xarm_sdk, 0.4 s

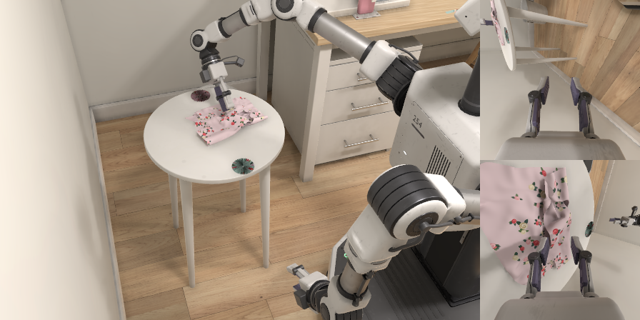R 476 -541 674, -14 70 -70, -13 69 71, 40. L 484 91 621, 7 -78 -63, -14 61 -78, 40. Camera 813 688 1662, -21 -69 -70, -96 29 0
right.set_servo_cartesian([475.5, -540.7, 673.7, 134.7, 0.0, -168.9])
right.set_gripper_position(354)
left.set_servo_cartesian([483.9, 90.7, 621.0, -128.8, -3.9, -171.6])
left.set_gripper_position(353)

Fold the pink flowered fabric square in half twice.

right.set_servo_cartesian([472.4, -533.8, 664.6, 134.7, 0.0, -167.4])
left.set_servo_cartesian([483.4, 90.4, 621.5, -128.7, -3.9, -171.6])
